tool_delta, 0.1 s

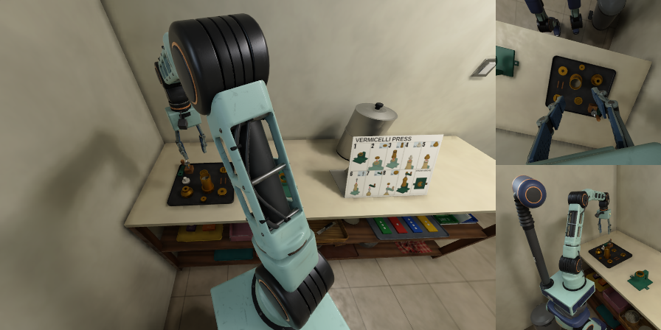R -214 426 509, 1 100 0, -85 0 -52, 64. Base. Head -22 45. Camera 1498, 0 71 71, 100 0 0

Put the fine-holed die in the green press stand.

R461489548500499495500
